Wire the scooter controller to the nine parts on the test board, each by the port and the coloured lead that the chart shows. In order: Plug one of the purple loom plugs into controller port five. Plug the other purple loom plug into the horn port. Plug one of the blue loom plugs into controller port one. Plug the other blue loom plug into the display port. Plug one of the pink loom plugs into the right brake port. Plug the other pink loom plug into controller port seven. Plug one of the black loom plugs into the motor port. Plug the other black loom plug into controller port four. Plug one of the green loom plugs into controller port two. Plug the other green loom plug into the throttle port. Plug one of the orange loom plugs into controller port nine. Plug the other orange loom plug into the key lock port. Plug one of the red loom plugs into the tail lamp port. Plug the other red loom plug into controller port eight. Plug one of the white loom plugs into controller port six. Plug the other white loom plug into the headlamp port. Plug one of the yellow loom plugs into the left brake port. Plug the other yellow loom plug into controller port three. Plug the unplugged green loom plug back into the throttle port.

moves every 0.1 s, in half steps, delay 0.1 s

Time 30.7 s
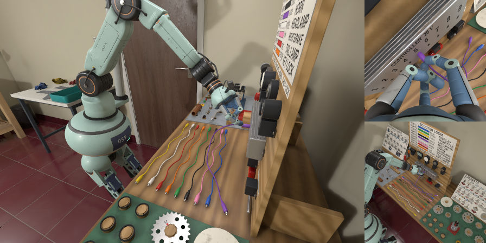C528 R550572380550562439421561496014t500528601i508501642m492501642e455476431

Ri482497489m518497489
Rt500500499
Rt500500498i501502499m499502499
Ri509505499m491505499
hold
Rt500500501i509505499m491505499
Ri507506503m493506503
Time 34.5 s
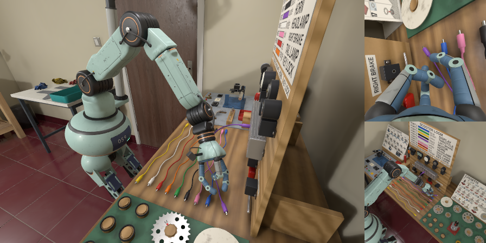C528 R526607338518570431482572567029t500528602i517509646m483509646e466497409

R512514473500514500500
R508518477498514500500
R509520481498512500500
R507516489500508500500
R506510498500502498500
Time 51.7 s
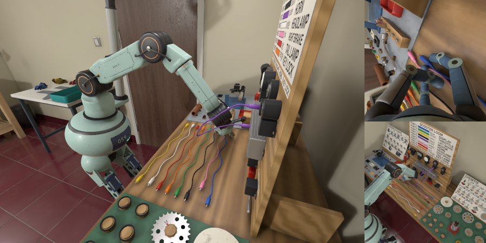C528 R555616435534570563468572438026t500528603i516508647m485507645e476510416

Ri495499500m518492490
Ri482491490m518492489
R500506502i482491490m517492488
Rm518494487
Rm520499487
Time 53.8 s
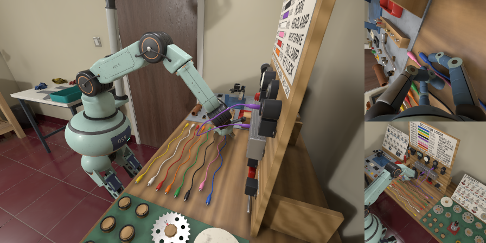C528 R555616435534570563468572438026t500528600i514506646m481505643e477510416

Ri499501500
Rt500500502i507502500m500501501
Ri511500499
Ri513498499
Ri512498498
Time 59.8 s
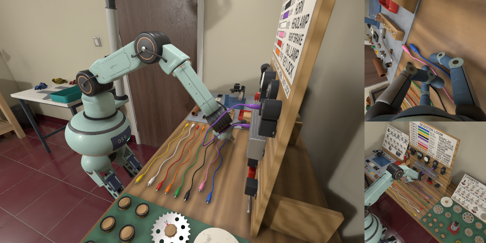C528 R551615425532570564469572438029t500528603i517509646m483510646e474510411

R507502522
R510500523
R510500525
R510500525
R510500525
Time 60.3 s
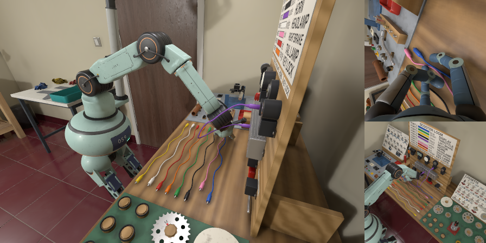C528 R554615431532570564469572438029t500528603i517509646m484510646e476510413

R510500523
R512500525
R512500523
R509502521
R505506514
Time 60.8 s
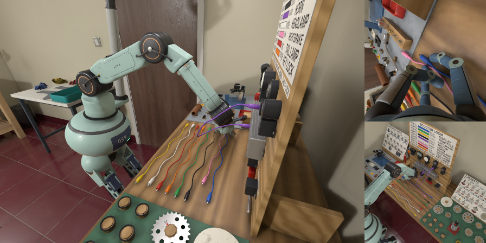C528 R557615437532570564469572438028t500528603i517509646m484509646e477511417

R500510504
R500510500
Ri500502501
Ri499505502
Ri499507503
Ri499510504
R500508502i500512503
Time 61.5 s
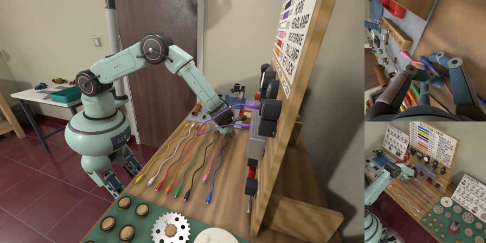C528 R557616438533570564469572438026t500528603i516507646m484506645e478511418

R500510504i501514503
Ri503516502
Ri505518501
Ri505519500
R500512502i505520500
Ri506520502
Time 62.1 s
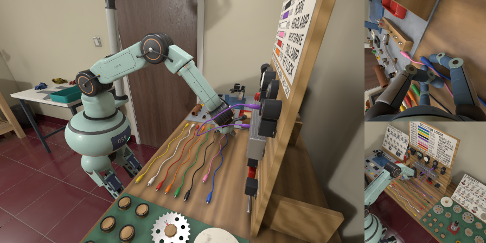C528 R557616439533569564470572437027t500528603i516509645m484507645e478511418

Ri506520504
Ri501510504m510497500
Ri493499502m518492490
Ri484492492m518492489
Ri483492489m518492488
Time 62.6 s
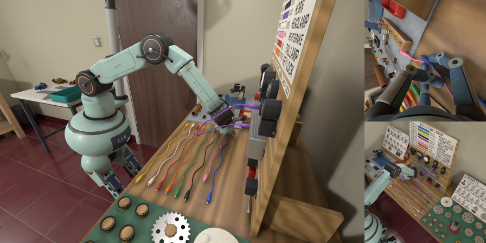C528 R557616438533570564470572437020t500528603i515507645m492502643e478512418

Ri483495489m519496487
Rm521499487
Ri486498493m521501488
Rt500500498m520501488
hold
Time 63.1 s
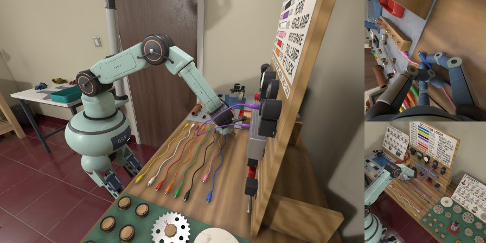C528 R557617439532570564469572438018t500528603i513503642m492498642e478512418

Rt500500499
hold
hold
Rt500500501i483495492m519497487
R500500500
hold
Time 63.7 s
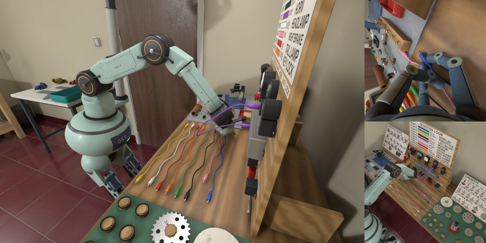C528 R557617438532570564469572438018t500528602i514503643m492498641e478512418

hold
Rt500500499m520499488
Ri484497492
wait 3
R498488494
R495472486500502500500
R492456476498512500500
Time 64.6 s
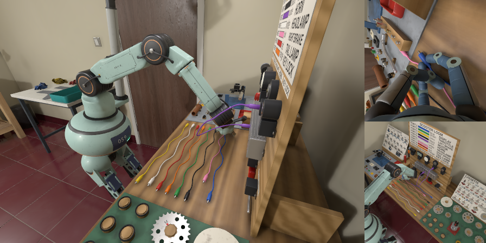C528 R557616438532570564469572438018t500528601i513502643m492497641e478511418

R490450473496522500500
R493468482496516500500
R498488494
hold
hold
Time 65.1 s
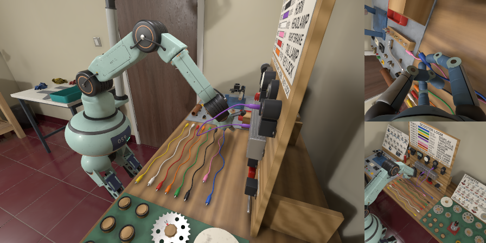C528 R555607433539571558462570440018t500528601i513502643m492497641e472501417

R497480488494526500500
R492458476486550501500
R487444479482558503500
R487442487482560503500
R487438489480562501500
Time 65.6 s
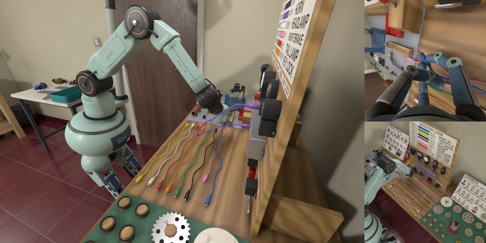C528 R554600429553575539445566448018t500528601i513503643m492497641e465489422

R485438491480562501500
R487440485482562501500
R490448477484560503500
R498454466484562503500
R505458460486560503500
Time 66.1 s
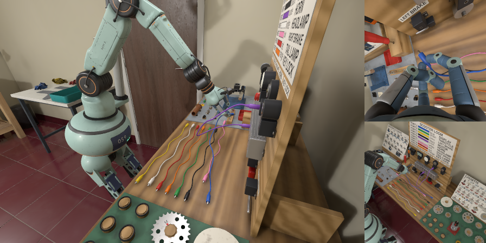C528 R551583423562578492422559478018t500528601i513503643m492497641e452472435

R517456455492552499500
R525458456494542496500
R532472466496524496500
R535486478
R523494486498502498500
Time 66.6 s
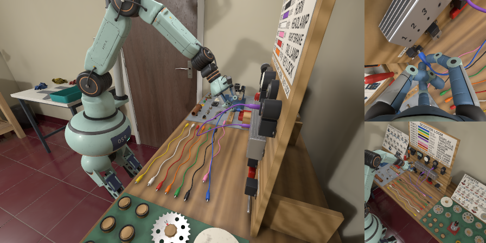C528 R555573411553576463420559508018t500528601i513503643m492497641e452472438

hold
hold
hold
hold
hold
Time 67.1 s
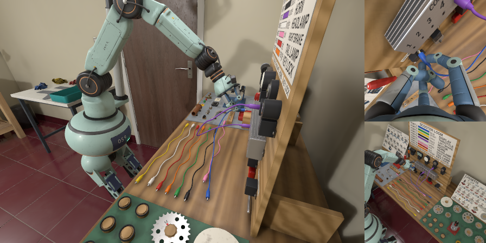C528 R558572409553576462420560508018t500528601i513503643m492497641e454474438

hold
hold
hold
R512502497502496502500
R522502493502494504500
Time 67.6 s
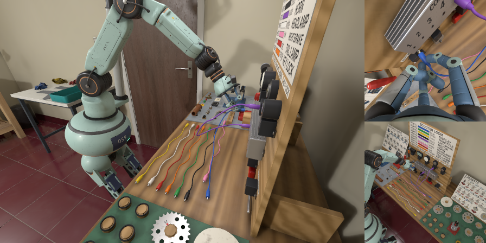C528 R558572409553576462420560508018t500528601i513503643m492497641e454474438

R522504493500496502500
R516504495
R510502497
R508498497
hold
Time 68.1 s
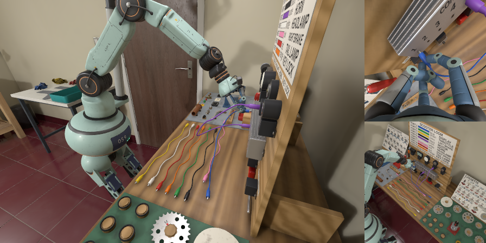C528 R562573408553577464419558506018t500528601i513504643m492497641e457476437

R506500496
hold
hold
hold
R498500498
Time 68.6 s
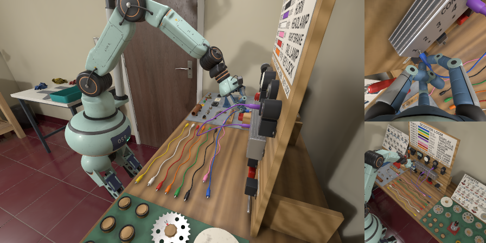C528 R562573408553577464419558506018t500528601i512505643m491498642e457477437

R492500501
R488500503
R488500507
R492500505
Rt500500499
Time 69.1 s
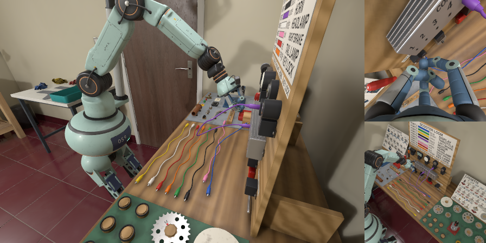C528 R560573409553577464419559506014t500528601i503505640m508493630e456475437

hold
Rt500500501
hold
Rt500500502
hold
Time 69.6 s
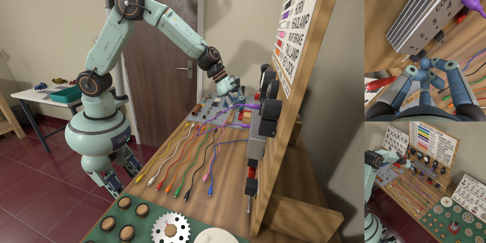C528 R560573409553577464419559506015t500529601i502504639m511493628e455475437

hold
hold
Rt500499500
Rt500499499i510503507m491506510
Ri515506507m485510513
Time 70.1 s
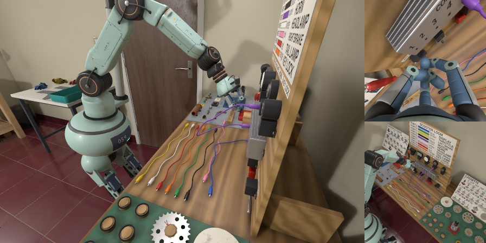C528 R560573409553577464419559506015t500528601i502504639m511493628e455475437

Ri514505507m484510513
Rt500500501m484510511
Ri503501501m484509507
Rt500500502m488507505
hold
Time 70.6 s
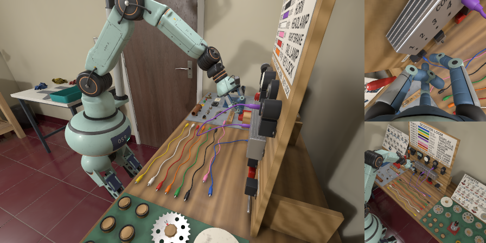C528 R560573409553577464419559506024t500528601i516509647m489506645e455475437

hold
hold
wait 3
R498498502
R487484509
R471470520
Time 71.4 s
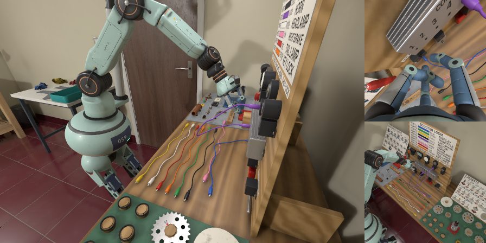C528 R560572409553577464419559506028t500528603i517510647m484509647e455475437

R451470539502506496500
R436480555501512492500
R434502561501518488500
R440530558501522486500
R447564552501524484500
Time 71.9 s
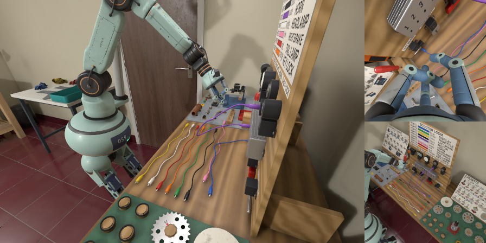C528 R545568422555572459425565514028t500528603i517510647m484509647e445467442

R455590543501526482500
R470606534501528480500
R488608523501526480500
R519596507501518486500
R552576492501508492500
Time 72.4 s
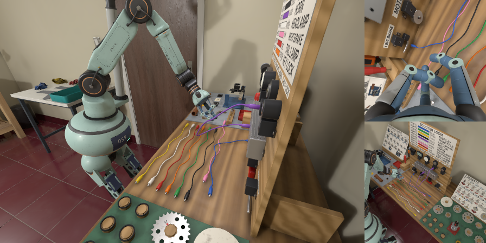C528 R538593431557562446443577529028t500528603i517510647m484509647e458477451

R585558476
R608538469
R608524465
R594514468
R574510473
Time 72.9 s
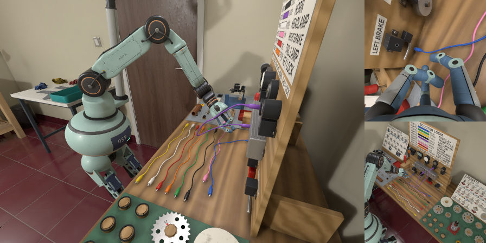C528 R562605424556561444445578531028t500528603i517510647m484509647e474496450

R553510480
R527504490
R510500497
hold
hold
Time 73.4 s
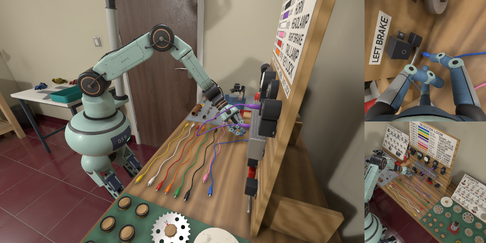C528 R571607420556561445446578531028t500528603i517510647m484509647e479503448

R511502489504486498500
R521508481508474495500
R522512476512470495500
R522514476512468497500
R517518481510468497500
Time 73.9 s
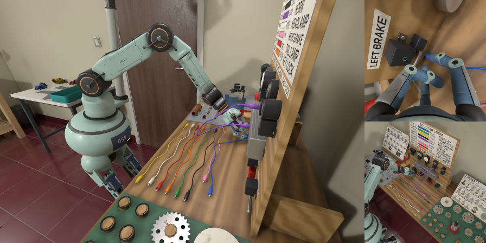C528 R576609417567562460443578525028t500528603i517510647m484509647e478503442

R513522483510470497500
R505522490508482499500
R502522496504492500500
R500522500
R500518502
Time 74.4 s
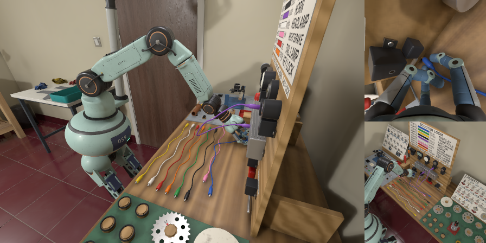C528 R578615415574563476440577519027t500528603i516508646m484508646e479506434

Ri500503501m499503501
R502512500i500508502m498508502
Ri500513503m497512503
Ri500517504m497516504
Ri488505501m510504501
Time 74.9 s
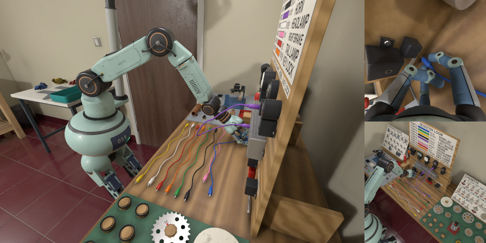C528 R578615415574563476440578519026t500528603i516506646m484507646e479507434

Ri480495489m519494491
hold
Ri486499492m513499493
Ri488503495m512504495
hold
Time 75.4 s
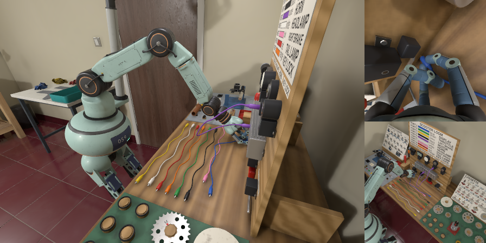C528 R578616415574563476440578519018t500528603i511502643m488502644e480507434

Rt500500499m512504496
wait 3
Ri482493488m519494488
hold
Rt500500501
Ri482497490m518498491
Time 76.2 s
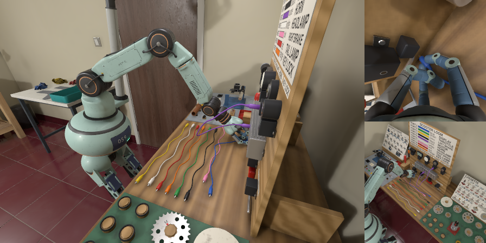C528 R578617415574563476440577519018t500528602i510500642m488500643e480507434

hold
hold
Rt500500499
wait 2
R490492503
R474482508
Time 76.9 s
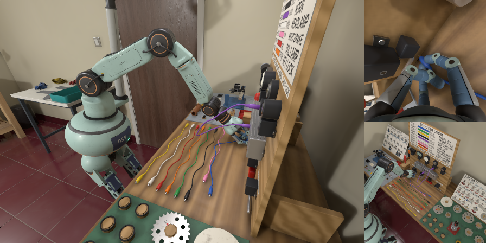C528 R578617415574563476440577519018t500528602i510500642m488500643e480508434

R453470509496502504500
R435460510493502511500
R420446505485504517500
R414436500479508521500
R424420499479510519500
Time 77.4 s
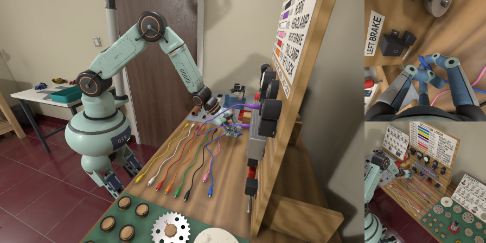C528 R562605417567567469434573515018t500528602i510500642m487500643e472493437

R444406496481510517500
R471404490487510513500
R497414484493510509500
R519418479494508502500
R530424476498506496500
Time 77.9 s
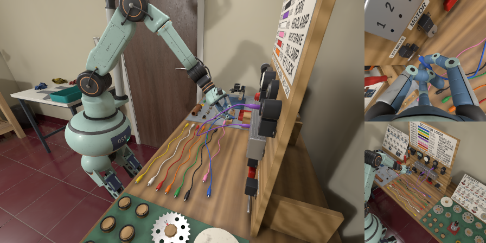C528 R552582414556569455427567512018t500528602i510500642m487500643e457476441

R534448476
R533474480
R523492488
hold
hold
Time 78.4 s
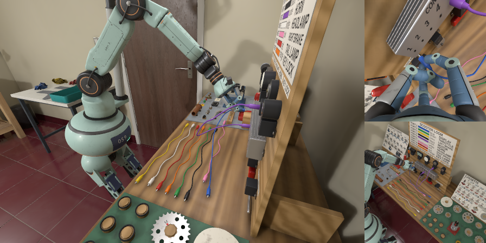C528 R559572409556569453428568514018t500528602i510500642m487500643e456475439

hold
R510498495500502498500
R519500491
R519504491500502500500
R514504493
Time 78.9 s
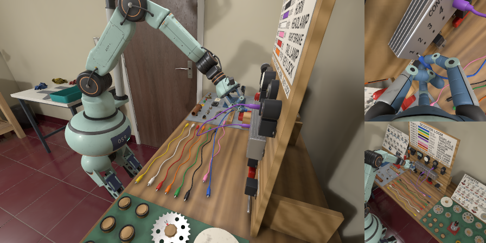C528 R561572407556568453429569514018t500528602i510500642m487500643e457476439

R510502495
R508498497
R508498497
R508498497
R508498497
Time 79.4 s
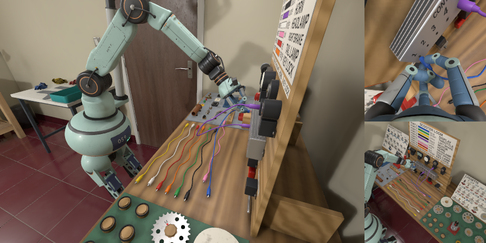C528 R563572407556568453428568515018t500528602i510500642m488501643e459478439

R508500497
hold
R506500496
hold
hold
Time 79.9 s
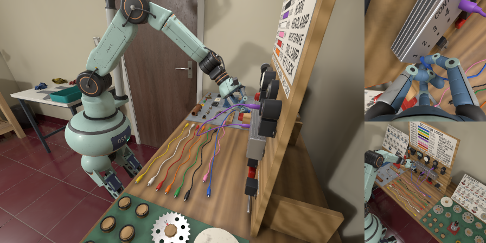C528 R564572406555568453428568515018t500528602i510501642m488502643e459478439

hold
R508502495
R510502495
R510502495
R512502493
hold
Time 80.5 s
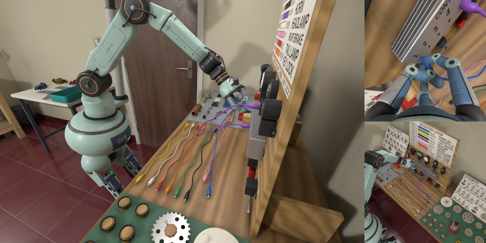C528 R564572406555568453428568515018t500528602i510501642m488503644e459478438

hold
hold
R510502495
R514502493
R514502493
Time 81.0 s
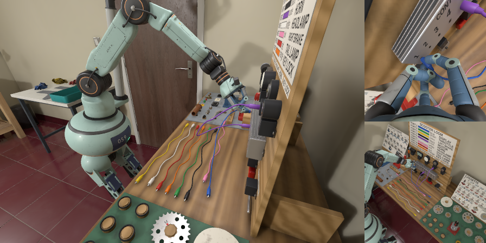C528 R565572406555568453428568515018t500528602i510502642m488504644e460479438

R514502493
hold
hold
R500504498
R492504503
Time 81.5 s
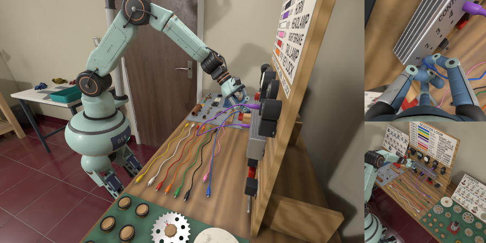C528 R566572406555568453428568515018t500528602i510502642m489504643e460479438

R492504503
hold
hold
hold
Ri508505499m492505499
Rt500500501
